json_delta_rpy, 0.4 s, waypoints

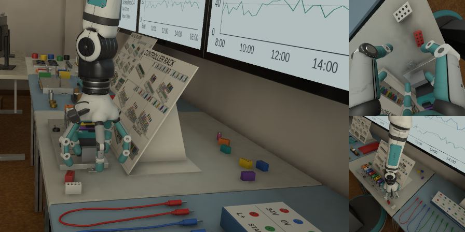R 264 -270 826, 3 1 -100, -3 100 1, 103, tips 0 -61 147, 58 -19 147, 31 49 146, -32 50 146, -58 -19 147. Base. Camera 124 -1185 1160, 32 92 -24, 95 -31 9

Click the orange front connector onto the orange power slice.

{"arm": {"position": {"x": -0.1, "y": 0.7, "z": -0.6}, "grip": 0.67, "thumb": {"thumb_x": 0.0, "thumb_y": -0.2, "thumb_z": 0.0}, "index": {"index_x": 0.2, "index_y": -0.4, "index_z": 0.0}, "middle": {"middle_x": 3.9, "middle_y": -0.1, "middle_z": 0.0}, "ring": {"ring_x": -3.6, "ring_y": -0.3, "ring_z": 0.0}, "little": {"little_x": -0.6, "little_y": -0.4, "little_z": 0.0}}}
